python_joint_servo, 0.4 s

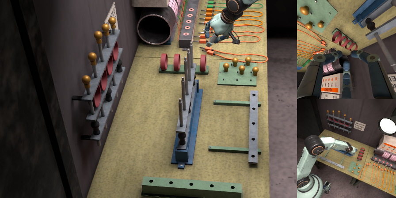R joints 32 24 105 5 14 -51, 507 -332 234, 43 -31 -85, 89 32 33, 26, tips 0 -21 147, 18 10 146, -18 11 147. Torso joints 289. Base. Camera 385 1378 1319, 18 -76 -63, -98 -17 -8
arm.servo_j([0.559, 0.415, 1.829, 0.086, 0.240, -0.883])
arm.gripper.move(0.026)
arm.move_thumb(0.000, -0.021, 0.147)
arm.move_index(0.018, 0.010, 0.146)
arm.move_middle(-0.018, 0.011, 0.147)
torso.move(0.289)
base.move(0.000, 0.000, 0.000)

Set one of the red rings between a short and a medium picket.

arm.servo_j([0.616, 0.560, 1.966, -0.049, -0.308, -0.689])
arm.gripper.move(0.027)
arm.move_index(0.019, 0.010, 0.146)
arm.move_middle(-0.019, 0.011, 0.147)
